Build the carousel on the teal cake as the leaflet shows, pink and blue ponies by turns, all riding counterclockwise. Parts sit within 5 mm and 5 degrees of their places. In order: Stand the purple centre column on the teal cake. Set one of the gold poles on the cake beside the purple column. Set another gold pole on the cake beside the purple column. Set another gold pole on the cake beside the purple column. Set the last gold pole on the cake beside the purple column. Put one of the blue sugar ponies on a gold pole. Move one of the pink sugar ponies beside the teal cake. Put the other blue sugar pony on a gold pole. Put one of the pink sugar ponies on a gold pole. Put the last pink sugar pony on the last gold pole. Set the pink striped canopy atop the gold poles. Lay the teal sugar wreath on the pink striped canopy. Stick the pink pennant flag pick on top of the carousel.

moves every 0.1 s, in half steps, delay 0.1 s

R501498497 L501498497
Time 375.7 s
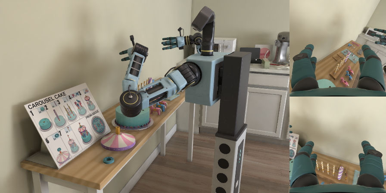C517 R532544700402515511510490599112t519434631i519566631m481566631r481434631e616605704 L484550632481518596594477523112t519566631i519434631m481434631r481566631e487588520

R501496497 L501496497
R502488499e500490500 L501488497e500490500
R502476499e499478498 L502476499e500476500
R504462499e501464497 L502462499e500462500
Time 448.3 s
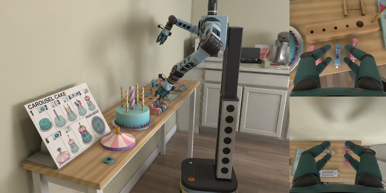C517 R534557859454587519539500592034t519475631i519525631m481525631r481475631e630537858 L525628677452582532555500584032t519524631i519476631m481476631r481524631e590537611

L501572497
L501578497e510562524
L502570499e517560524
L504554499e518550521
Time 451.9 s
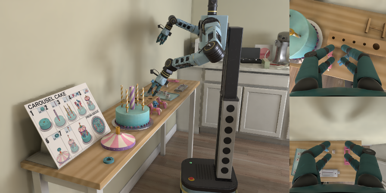C517 R534557859454587519539500592034t519475631i519525631m481525631r481475631e630537858 L512619669448585509521503598023t519520631i519481631m481481631r481519631e593546614

L506504506478526474500t500506500
L506504506478528472500
L504504507478528472500
L505506509478528472500
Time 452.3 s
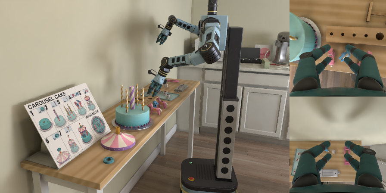C517 R533557859454587520539500592034t519475631i519525631m481525631r481475631e630537858 L513620670461592505535510593035t519526631i519474631m481474631r481526631e587549617

L505506509478526474500
L505506509478526474500
L507506508476526472500
L506506506476528472500
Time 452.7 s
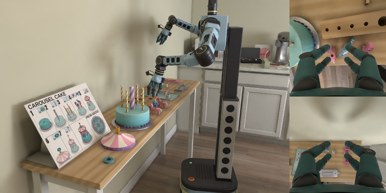C517 R533557859454587520539500592034t519475631i519525631m481525631r481475631e630537858 L514621671477597498552515584036t519526631i519474631m481474631r481526631e581554622

L504506507476528472500
L504506507478526474500
L505506509478526472500
L507506508478526472500
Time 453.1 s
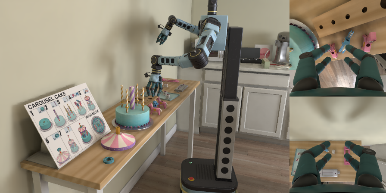C517 R533557859454587519539500592034t519475631i519525631m481525631r481475631e630537858 L515623672494599485569515571036t519526631i519474631m481474631r481526631e574558629

L505508509476528472500
L505508509476528474500
L505508509476528474500
L507506508478526474500e456500545
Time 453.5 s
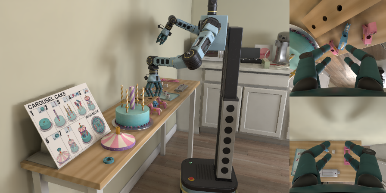C517 R533557859454587519539500592034t519475631i519525631m481525631r481475631e630537858 L516624674505596473581512558036t519526631i519474631m481474631r481526631e566560637

L507506508478526474500e454492543
L507508508478526474500e452486544
L506506506479524476500e455486541
L504504505483520481500e461484534
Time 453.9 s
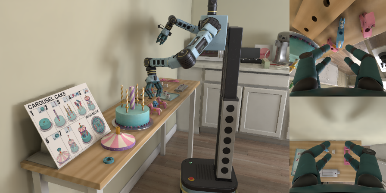C517 R533557859454587519539500592034t519475631i519525631m481525631r481475631e630537858 L517625675516589457591503541036t519526631i519474631m481474631r481526631e559558644

L503502503489512487500
hold
hold
hold
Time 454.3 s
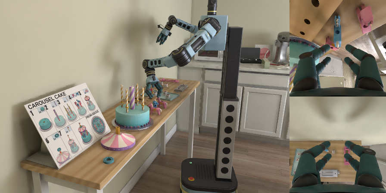C517 R533557859454587519539500592034t519475631i519525631m481525631r481475631e630537858 L517626676519586452593500536036t519526631i519474631m481474631r481526631e555557647

hold
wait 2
L501500497
hold
hold
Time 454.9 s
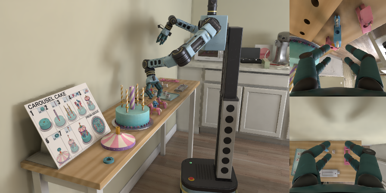C517 R533557859454587519539500592034t519475631i519525631m481525631r481475631e630537858 L517626676519586452593500536036t519526631i519474631m481474631r481526631e555557647

L502522495500498500500t500499500i500502500m500502500r500498500
L502544493500496500500t500494499i500509498m500509498r500491498
L502560493t500497499i500505499m500505499r500495499
L501560496501498502500t500491498i500512497m500512497r500488497
L501552497t500502501i500497501m500497501r500503501
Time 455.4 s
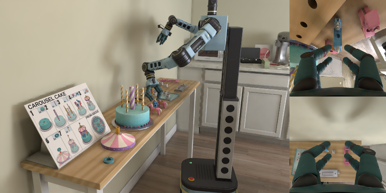C517 R533557859454587519539500592034t519475631i519525631m481525631r481475631e630537858 L517634675520585452592499538024t519521630i519481630m481480630r481519630e556560650

L502538499t500503501
L504522499t500505501i500493502
hold
hold
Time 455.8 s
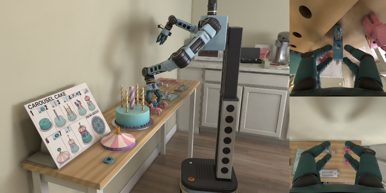C517 R533557859454587519539500592034t519475631i519525631m481525631r481475631e630537858 L517640675520586452592500538031t519524631i519477631m481477631r481523631e556561652

L501500497r500501500
hold
Lt500492500i500505500
Lt500494501
Lt500494501
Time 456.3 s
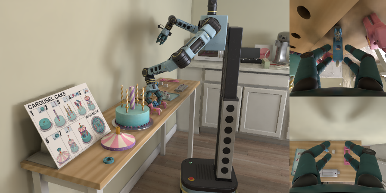C517 R533557859454587519539500592034t519475631i519525631m481525631r481475631e630537858 L517640675520586452592500538027t519521631i519478631m481476631r481524631e556561652

Lt500493500i500505500
Lt500491499i500505500
Lt500491499i500505500
Lt500491498i500506499
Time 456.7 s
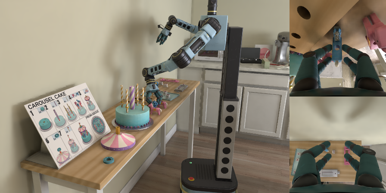C517 R534557859454587519539500592034t519475631i519525631m481525631r481475631e630537858 L517640675519586452592500538018t519514632i519480632m481476631r481524631e556561652

Lt500490497
Lt500488496
Lt500487495
Lt500487494
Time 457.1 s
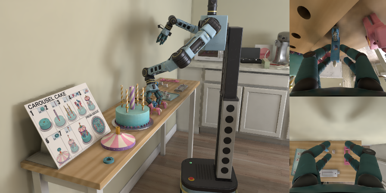C517 R533557859454587519539500592034t519475631i519525631m481525631r481475631e630537858 L517640675519586452592500538014t519508631i519477633m481476631r481524631e556561652

Lt500487493
hold
hold
Lt500509503i500497499
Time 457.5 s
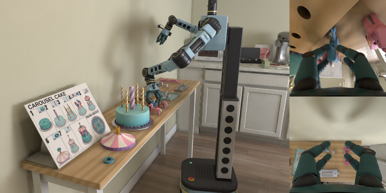C517 R533557859454587519539500592034t519475631i519525631m481525631r481475631e630537858 L517640675519586452592500538012t519503628i519474634m481475631r481524631e556561652

Lt500508502
Lt500508501
Lt500507500
Lt500509501
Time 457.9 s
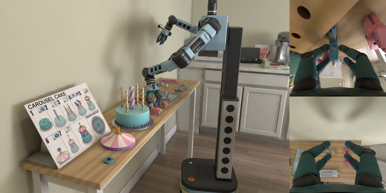C517 R534557859454587519539500592034t519475631i519525631m481525631r481475631e630537858 L517640675519586452592500538022t519511630i519472633m481476631r481524631e556561652

hold
Lt500504501
hold
hold
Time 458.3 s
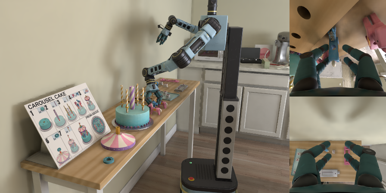C517 R533557859454587519539500592034t519475631i519525631m481525631r481475631e630537858 L517640675519586452592500538031t519519631i519472633m481476631r481524631e556561652

Lt500498500i500508499
hold
Li500508499
Li500507499
hold
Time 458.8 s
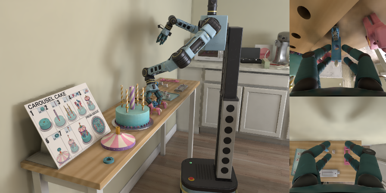C517 R533557859454587519539500592034t519475631i519525631m481525631r481475631e630537858 L517640675519586452592500538020t519517631i519480632m481476631r481524631e556561652

hold
Li500505499
Li500506498
Lt500499500i500507498
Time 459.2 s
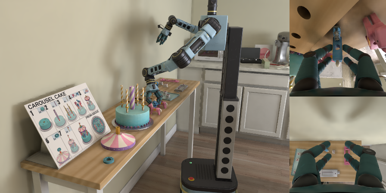C517 R533557859454587519539500592034t519475631i519525631m481525631r481475631e630537858 L517640675519586452592500538018t519518631i519483631m481476631r481524631e556561652

Lt500498500i500507498
Lt500497500
Lt500496499
hold
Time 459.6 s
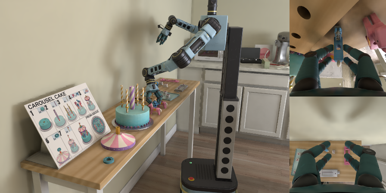C517 R533557859454587519539500592034t519475631i519525631m481525631r481475631e630537858 L517640675519586452592500538017t519518632i519485631m481476631r481524631e556561652

L501498497
L504486499
L506476498503498501500
L509474497509494508500
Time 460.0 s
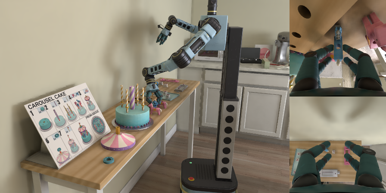C517 R533557859454587519539500592034t519475631i519525631m481525631r481475631e630537858 L517637675519586453592500539016t519517631i519485631m481476631r481524631e556560650

L511482494518490515500
L514486493526486521500
L518490492531484523500
L520490491532482525500
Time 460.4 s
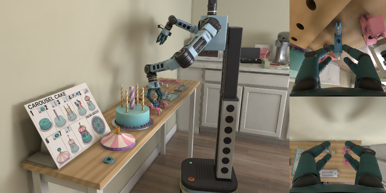C517 R533557859454587519539500592034t519475631i519525631m481525631r481475631e630537858 L519635675512593466589505545016t519517631i519485631m481476631r481524631e561558640

L522492490534482526500
L523494492534482526500
L523496492534482526500
L521498493534482526500
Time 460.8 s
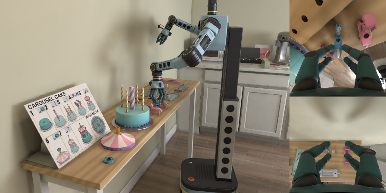C517 R534557859454587519539500592034t519475631i519525631m481525631r481475631e630537858 L522634674499599485582509556016t519517631i519485631m481476631r481524631e570554628

L521502493534482526500
L521504493535482528500
L521506493535482528500
L518508492533482529500
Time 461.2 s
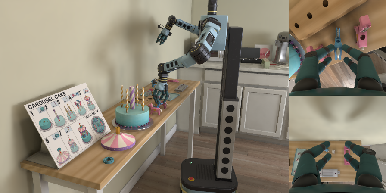C517 R534557859454587519539500592034t519475631i519525631m481525631r481475631e630537858 L525635673483598504574510566016t519517631i519485631m481476631r481524631e579547619

L518510492534482526500
L519512494534482526500
L519514494534482526500
L517512494529484522500
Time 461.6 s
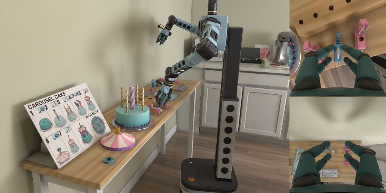C517 R534557859454587519539500592034t519475631i519525631m481525631r481475631e630537858 L528637673464591522564507577016t519517631i519485631m481476631r481524631e586542614

L515510495523488518500
L513508502520492514500e533510497
L512510504520492514500e562532502
L511510501520490516500e594552510
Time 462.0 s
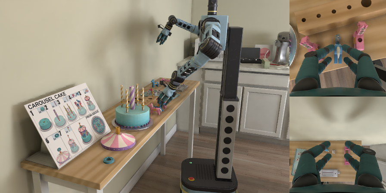C517 R533557859454587519539500592034t519475631i519525631m481525631r481475631e630537858 L529638674456585530559503580016t519517631i519485631m481476631r481524631e592542613

L512514492519488519500e606558519
L512524485513488514500e588554523
L511532488e559546524
L504528494
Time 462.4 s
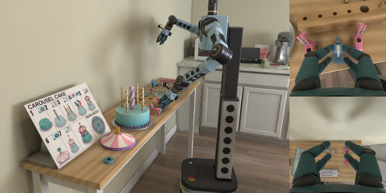C517 R534557859454587519539500592034t519475631i519525631m481525631r481475631e630537858 L531641673447578534554500584016t519517631i519485631m481476631r481524631e607551616

hold
L499506498501500502500
hold
hold
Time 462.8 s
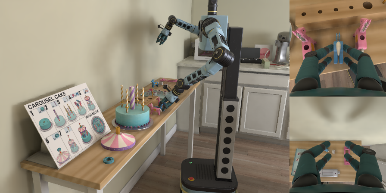C517 R533557859454587519539500592034t519475631i519525631m481525631r481475631e630537858 L531643672446577535554500584016t519517631i519485631m481476631r481524631e608553617

hold
L494496502496498493500e492504503
L487494505490494484500
L478492510485492474500
L474490511483490468500
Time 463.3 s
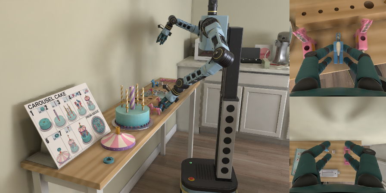C517 R534557859454587519539500592034t519475631i519525631m481525631r481475631e630537858 L529643673450581531552500585016t519517631i519485631m481476631r481524631e605554618

L472490512479490465500
L470488512479490463500
L470488512479490463500
L470488512481490462500
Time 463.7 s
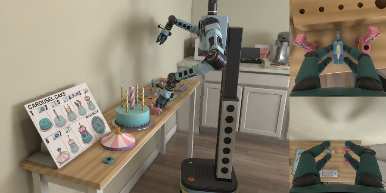C517 R533557859454587520539500592034t519475631i519525631m481525631r481475631e630537858 L525642674467593518547500588016t519517631i519485631m481476631r481524631e595559622

L475490513483492468500
L480492511487494473500
L489498506490496482500
L498502501
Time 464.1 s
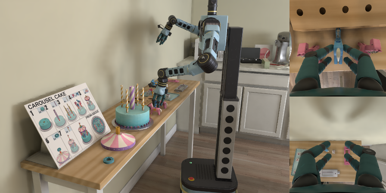C517 R533557859454587519539500592034t519475631i519525631m481525631r481475631e630537858 L520641676484598508543500590016t519517631i519485631m481476631r481524631e587564628

L505506496497498497500
L511508494
L514508493
L514506493
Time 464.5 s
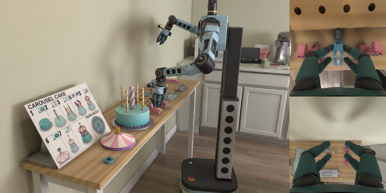C517 R534557859454587519539500592034t519475631i519525631m481525631r481475631e630537858 L521642676487599506542500591016t519517631i519485631m481476631r481524631e587565629

hold
L505502496
hold
hold
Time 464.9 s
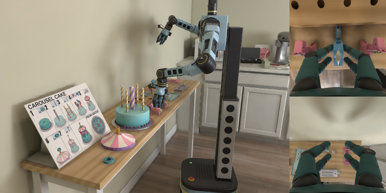C517 R534557859454587519539500592034t519475631i519525631m481525631r481475631e630537858 L522642675487599506542500591016t519517631i519485631m481476631r481524631e588564628

Lt500500499i500499500
Lt500499500i500499500
Lt500502500i500498500m500498500r500502500
L502500499t500504500i500496500m500495500r500505500
Lt500510500i500490500m500494500r500506500
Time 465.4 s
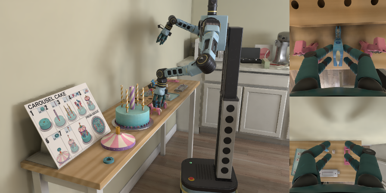C517 R533557859454587519539500592034t519475631i519525631m481525631r481475631e630537858 L522642675487599506542500591020t519519631i519483631m481474631r481525631e588564628

Lt500508500i500491500m500499500r500502500
Lt500505500i500494500m500502500r500499500
Lt500501500
Lr500498500
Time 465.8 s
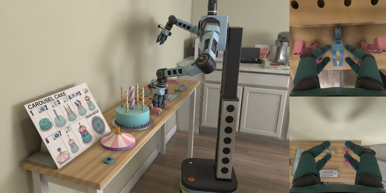C517 R534557859454587519539500592034t519475631i519525631m481525631r481475631e630537858 L522643675487599506542500591036t519526631i519475631m481473631r481528631e588564628

hold
hold
L496508501499500498500
L491516505499498496500
L486522507498498494500
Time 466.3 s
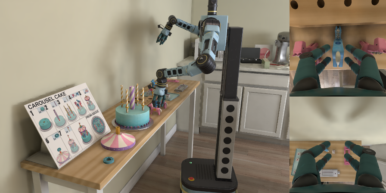C517 R534557859454587519539500592034t519475631i519525631m481525631r481475631e630537858 L522644675488599505541500591036t519526631i519474631m481474631r481526631e587565629

L486522509498498494500
L491516505
hold
hold
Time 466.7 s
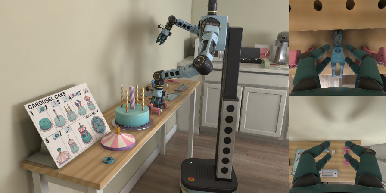C517 R533557859454587519539500592034t519475631i519525631m481525631r481475631e630537858 L520647677491599504541500591036t519526631i519474631m481474631r481526631e584568633

L502498499
hold
Lt500491500i500505500
hold
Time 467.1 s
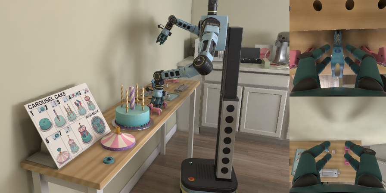C517 R534557859454587519539500592034t519475631i519525631m481525631r481475631e630537858 L520647677491599504541500591030t519522631i519476631m481474631r481526631e584568633

Lt500492500
Li500505500
Li500505500
hold
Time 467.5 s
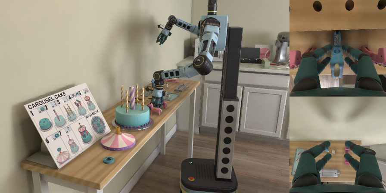C517 R534557859454587519539500592034t519475631i519525631m481525631r481475631e630537858 L520647677491599504541500591020t519517632i519481631m481474631r481526631e584568633

Li500504500
Lt500499499i500505499
Li500506499
Lt500498499i500506499
Lt500497499
Lt500496499i500505498
Lt500495499i500503498
hold
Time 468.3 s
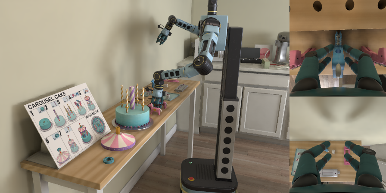C517 R534557859454587519539500592034t519475631i519525631m481525631r481475631e630537858 L520647677491599504541500591017t519517631i519484631m481474631r481526631e584568633

hold
L507496496503500508500
L511492494508500516500
L516490492510500524500
